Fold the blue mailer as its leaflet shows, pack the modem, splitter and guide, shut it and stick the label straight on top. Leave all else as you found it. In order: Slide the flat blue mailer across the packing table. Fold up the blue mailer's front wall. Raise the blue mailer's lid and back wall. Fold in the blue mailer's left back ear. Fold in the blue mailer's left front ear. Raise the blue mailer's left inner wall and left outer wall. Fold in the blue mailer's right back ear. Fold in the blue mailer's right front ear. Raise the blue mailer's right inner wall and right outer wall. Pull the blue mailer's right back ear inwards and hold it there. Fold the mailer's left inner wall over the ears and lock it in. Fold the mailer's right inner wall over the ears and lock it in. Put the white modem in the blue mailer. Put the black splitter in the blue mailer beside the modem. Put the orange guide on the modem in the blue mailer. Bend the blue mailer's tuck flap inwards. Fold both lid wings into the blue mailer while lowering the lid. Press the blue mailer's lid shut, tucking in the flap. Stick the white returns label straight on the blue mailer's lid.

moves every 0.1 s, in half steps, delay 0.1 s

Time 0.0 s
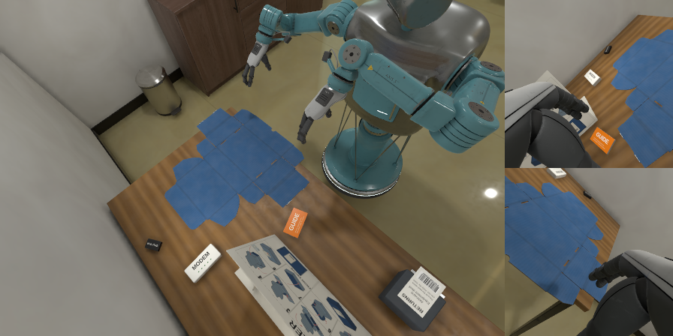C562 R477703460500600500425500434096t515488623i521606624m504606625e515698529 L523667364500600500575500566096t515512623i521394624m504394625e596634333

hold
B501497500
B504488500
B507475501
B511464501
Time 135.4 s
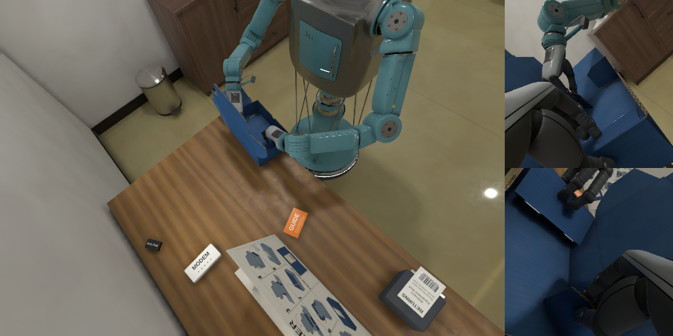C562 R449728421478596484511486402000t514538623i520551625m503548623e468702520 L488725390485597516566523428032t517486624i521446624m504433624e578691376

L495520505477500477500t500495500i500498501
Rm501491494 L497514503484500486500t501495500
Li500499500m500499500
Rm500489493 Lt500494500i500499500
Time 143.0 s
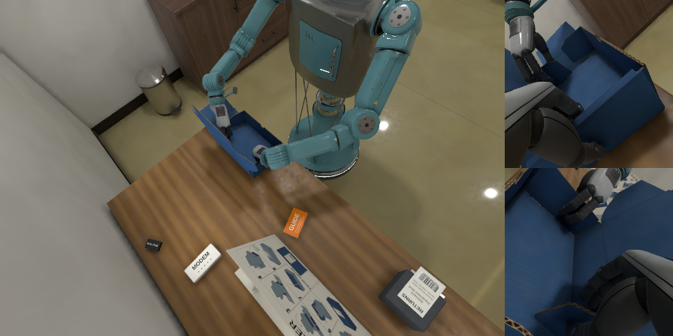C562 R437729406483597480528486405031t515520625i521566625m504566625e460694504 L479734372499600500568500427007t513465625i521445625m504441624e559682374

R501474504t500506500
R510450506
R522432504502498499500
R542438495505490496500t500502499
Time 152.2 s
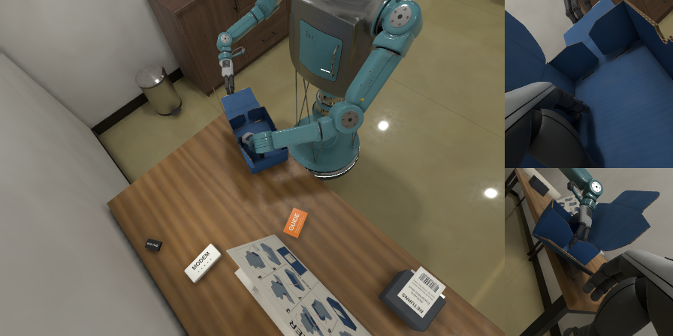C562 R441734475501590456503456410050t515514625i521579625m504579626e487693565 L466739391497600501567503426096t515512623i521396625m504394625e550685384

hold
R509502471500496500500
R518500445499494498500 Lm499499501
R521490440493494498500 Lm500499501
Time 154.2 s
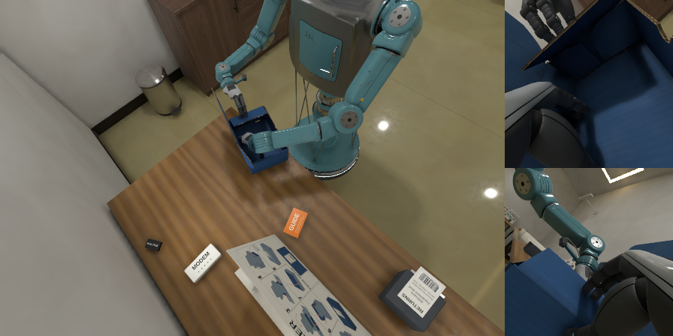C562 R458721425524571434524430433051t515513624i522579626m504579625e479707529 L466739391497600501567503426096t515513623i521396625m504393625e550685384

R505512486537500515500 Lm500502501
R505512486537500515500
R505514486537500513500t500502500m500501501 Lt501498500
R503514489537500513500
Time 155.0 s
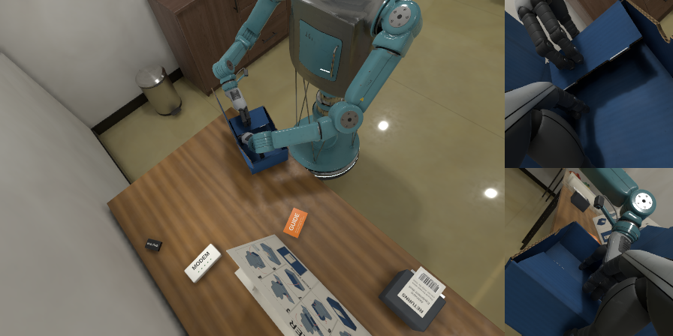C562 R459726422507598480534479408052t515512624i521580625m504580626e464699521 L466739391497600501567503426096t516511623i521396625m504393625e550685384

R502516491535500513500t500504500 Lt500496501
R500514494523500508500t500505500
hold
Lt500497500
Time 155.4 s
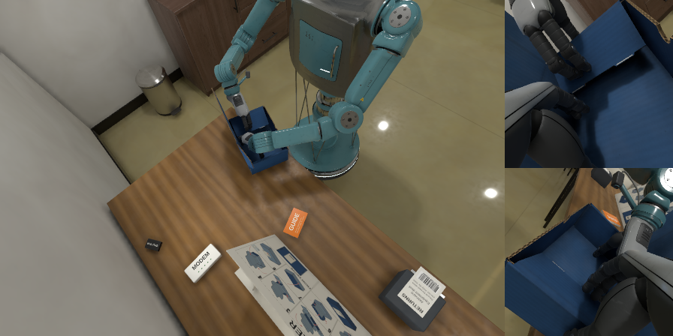C562 R459729422499600500535500406053t515512625i521580625m504580626e460696512 L466739391497600501567503426096t516509623i521396625m504393625e550685384

Rt501506500 Lt500498500
Rm500499500
R498508501498500499500t500501500i500495500
R497512505493498496500
R496518509490498494500i500495500
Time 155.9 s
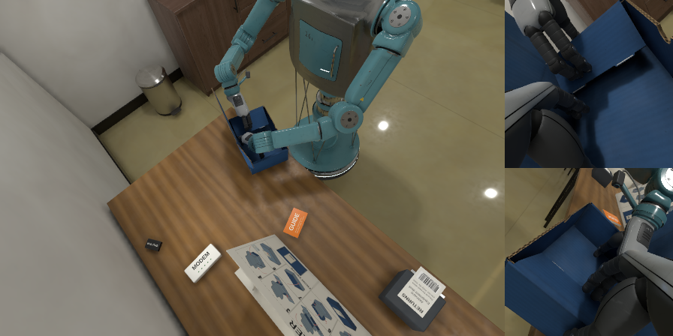C562 R459729422499600500535500406052t515513625i522579625m504580626e460696512 L466739391497600501567503426096t516509623i521396625m504393626e550685384

R495520512490498494500t501508499m500497499 Lm501503500
R495518512488498495500 Lm501504500
R495518512488496495500t500507499i500495499m500497499
R494514510491498496500i499494499m500497500
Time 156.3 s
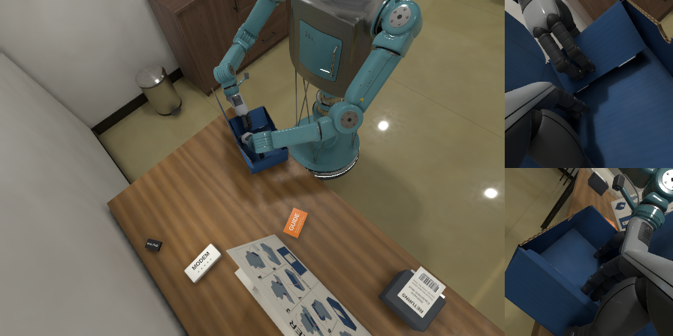C562 R459732423503600492536491407045t516517624i521576626m504577625e462698517 L466739391498600501567502426096t516509623i521396625m504393625e550685384

Ri500494499m500497500
R499504502t500502500i500494499
Rt500503500m500498500 Lm500504502
Ri500494499m500498500
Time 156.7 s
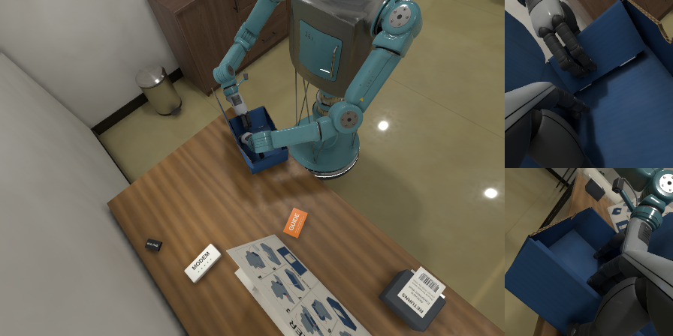C562 R458733424505599487537487408039t515520624i521573625m504575625e463698519 L466739391498600501567502426096t516509623i521396625m504393624e550685384

Rt500503500m500498500
Rt500505500i500494500m500497500
Rt500506499i500493499
R498502501t500508499i500492499m500496500
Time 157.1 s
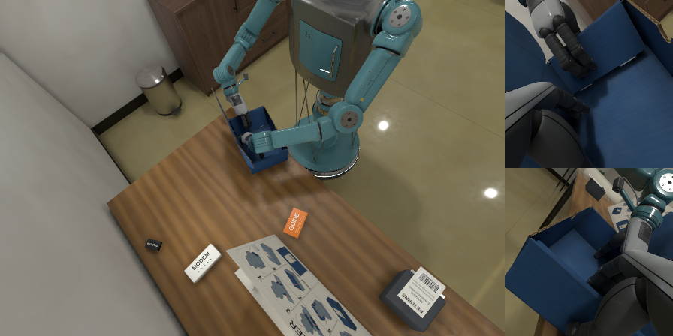C562 R458733424504599488537487408036t515522624i521571625m504573625e463698519 L466739391497600501567502426096t516509623i521396625m504393625e550685384

Rt501509500i500491500m500489500 Lm500504502
Rt501515500i500489499m500482492
Rt501514500i500491499m500482491
Ri500496500m501483490 Lm500504501
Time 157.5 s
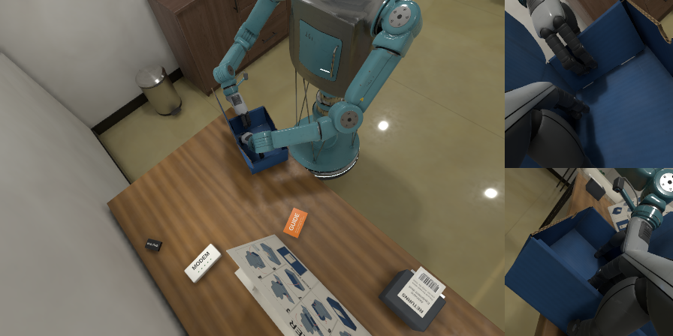C562 R458733425504599488537487408024t515525625i522564625m504563624e463698519 L466739391497600501567503426096t516509623i521396625m504394626e550685384

Ri500496500m501484490
Ri500495500m501484490
Ri500494499m502484489
hold
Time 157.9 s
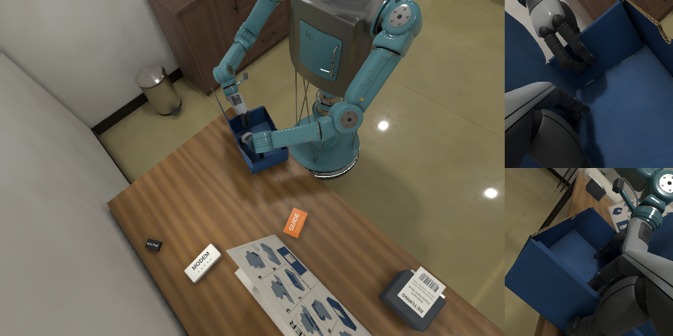C562 R458733425504599488537487408019t515524626i522558625m501557620e463698519 L466739391497600501567503426096t516509623i521396625m504394625e550685384

R499506498499500498500
R500506500
hold
hold
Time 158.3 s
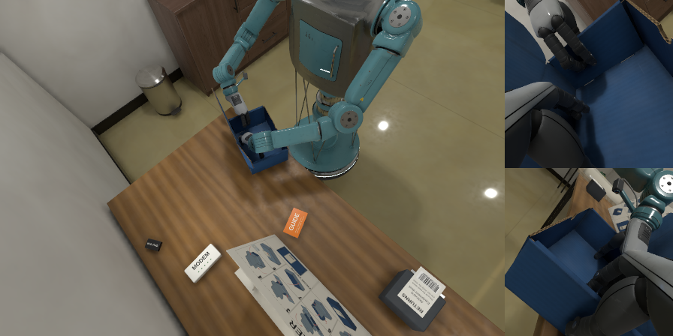C562 R458733424505599488538487408019t516523627i522557625m503556619e462698519 L466739391497600501567503426096t516509623i521396625m504394625e550685384

R499506504488500495500
R498506507479500491500
R496506509476502490500
R494506510476502488500 Lm501504501
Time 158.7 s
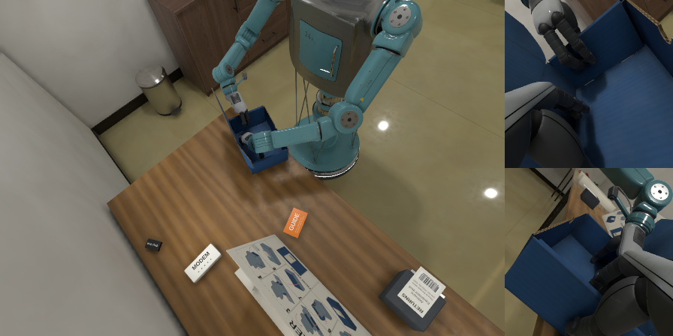C562 R458733425508597478537477410019t516523627i522557625m503556619e464699522 L466739391497600501567503426096t516509623i521396625m504394625e550685384

R495506512474502489500
R495506512475502490500
R494506508484502494500
Rt501512498m502483489
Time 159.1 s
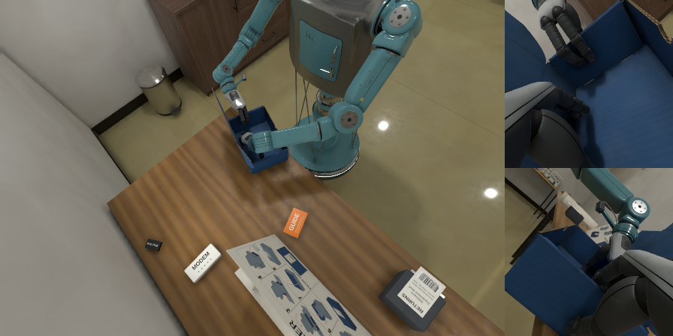C562 R458733426515592463535460415019t515525626i522559626m503558621e468701527 L466739391497600501567502426096t516508623i521396625m504393625e550685384

hold
Rm502483488 Lt499499500
Rt501517498i499495500m501487496
Rt503529493i498486494m502484489
hold
Rt503527493m503482488 Lm500505501
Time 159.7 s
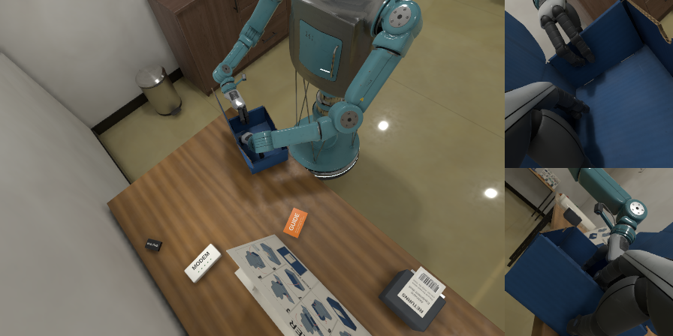C562 R458732426515591462535459416018t515526627i522559627m502559622e468701528 L466739391497600501567502426096t516508623i521396625m504393625e550685384

R496506501
hold
Rt502526493
hold
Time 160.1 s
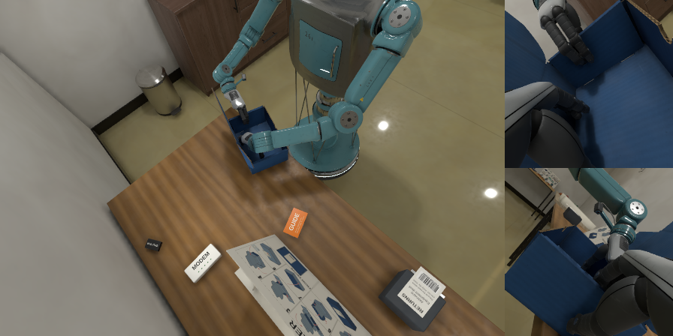C562 R457733426515591462534459415018t516526627i521559626m507560621e468701528 L466739391497600501567502426096t516509623i521396625m504394625e550685384

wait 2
Rt500524494i499488496m497485493
Rt502536488i499485494m497484490
Rt501537487
R496506499498500499500t502537487m503483489 Lt500499500
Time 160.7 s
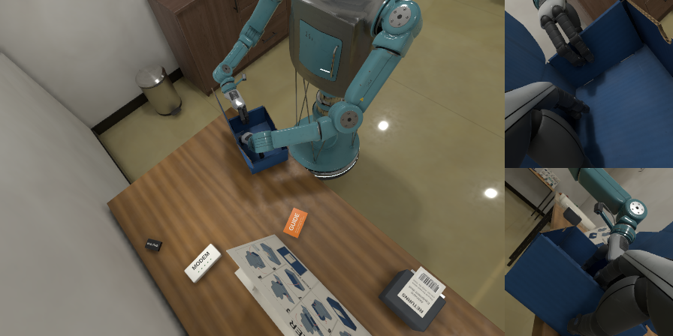C562 R458733426515591462534459415018t514527627i521560626m502560622e468701528 L466739391497600501567502426096t515509623i521396625m504394625e550685384

R496506499t502537486m505482489
Rm505482489
Rt500538485m501483489
hold
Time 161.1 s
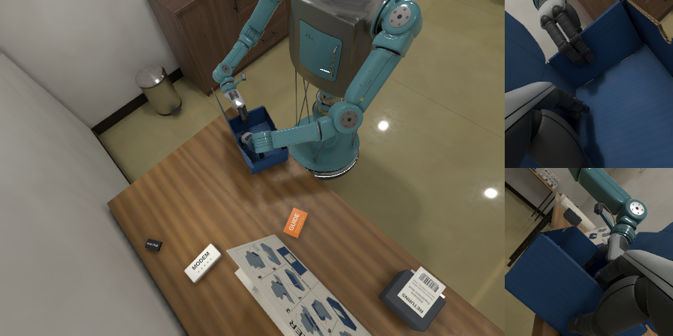C562 R457733426515591462534459416018t515528627i522560626m506561622e468701528 L466739391497600501567502426096t516509623i521396625m504394625e550685384

hold
Lm501505502
hold
hold
R497504505486500494500
